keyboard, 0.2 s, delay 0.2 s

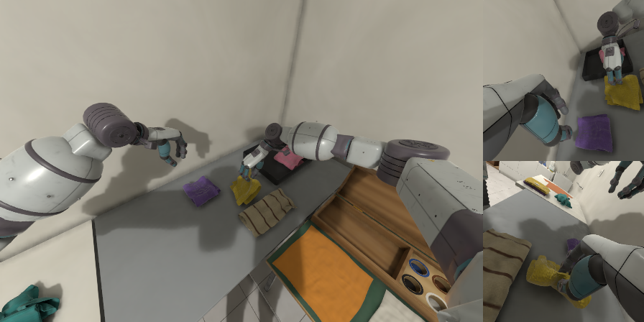R 47 616 560, -8 100 -3, -91 -8 -41, 4, tips 22 50 152, 31 75 154, 6 74 154. L -247 407 466, 3 100 9, -35 9 -93, 24, tips 21 -36 153, 30 -81 155, 6 -81 154. Base. Head -10 42. Camera 1514, 0 67 74, 100 0 0

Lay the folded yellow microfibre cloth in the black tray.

R> d1 r21 w1 i1 e2 l1 x4 L> x1
